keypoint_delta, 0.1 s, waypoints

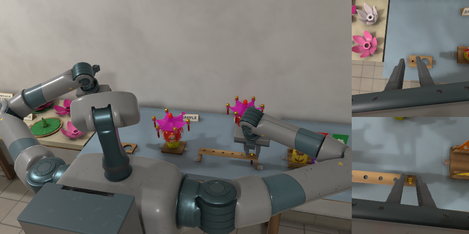R 245 850 967, 14 91 39, 94 0 -33, 30. L -372 707 1137, 3 91 42, 100 0 -8, 30. Base. Camera 928, -5 56 83, 100 8 0

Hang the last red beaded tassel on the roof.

R501499500520500492479500507 L499500500501501500501501500 B500500500
